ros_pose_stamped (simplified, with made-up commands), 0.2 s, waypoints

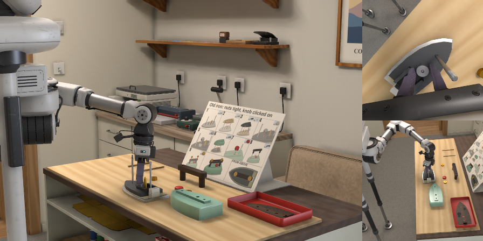R 628 75 61, -9 5 -99, 51 86 0, 32. Base. Camera -355 -1483 580, 59 79 -17, 80 -60 0
pose: {position: {x: 0.6281, y: 0.0755, z: 0.0608}, orientation: {x: -0.262, y: -0.964, z: -0.014, w: 0.051}}
gripper: {position: 0.0325}
base: {forward: 0.0000, left: 0.0000, turn_left: 0.000}

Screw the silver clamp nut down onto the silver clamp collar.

pose: {position: {x: 0.6282, y: 0.0756, z: 0.0608}, orientation: {x: -0.259, y: -0.964, z: -0.011, w: 0.051}}
gripper: {position: 0.0165}
base: {forward: 0.0000, left: -0.0001, turn_left: 0.000}
